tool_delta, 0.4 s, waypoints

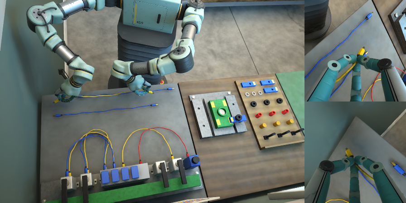R -312 1048 489, -53 83 -17, 79 56 25, 1, tips 0 -11 146, 8 1 149, -6 1 149. L 101 1051 563, 55 83 2, 83 -55 3, 1, tips 0 12 145, 7 -1 148, -7 -1 148. Base. Camera 1134, 12 90 43, 99 -13 0

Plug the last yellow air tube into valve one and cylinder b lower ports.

R452519456500477470507t500511494i476490485m522490485 L455518492504480530508t500490495i478509486m522510485 B500500500
